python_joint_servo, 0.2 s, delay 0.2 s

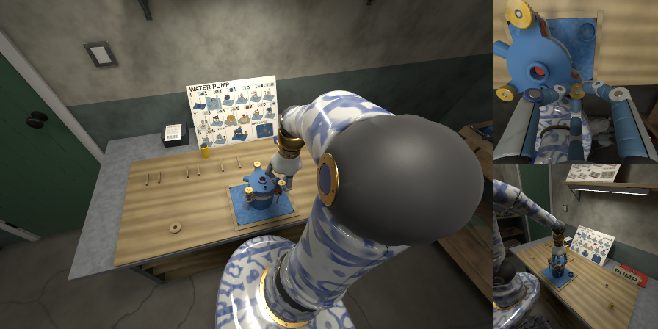R joints 34 -5 18 131 2 53 106, 342 -76 168, 0 -1 -100, -54 -84 0, 19, tips 0 -16 146, 18 10 146, -13 8 146. Torso joints 525. Base. Camera 14 131 704, 62 -17 -77, -26 -97 0
arm.servo_j([0.594, -0.084, 0.320, 2.289, 0.027, 0.930, 1.847])
arm.gripper.move(0.019)
arm.move_thumb(0.000, -0.016, 0.146)
arm.move_index(0.018, 0.010, 0.146)
arm.move_middle(-0.013, 0.008, 0.146)
torso.move(0.525)
base.move(0.000, 0.000, 0.000)

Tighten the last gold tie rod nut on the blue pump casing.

arm.servo_j([0.634, -0.085, 0.359, 2.286, 0.035, 0.930, 2.716])
arm.gripper.move(0.004)
arm.move_thumb(0.000, -0.005, 0.141)
arm.move_index(0.003, 0.001, 0.138)
arm.move_middle(-0.001, 0.001, 0.138)
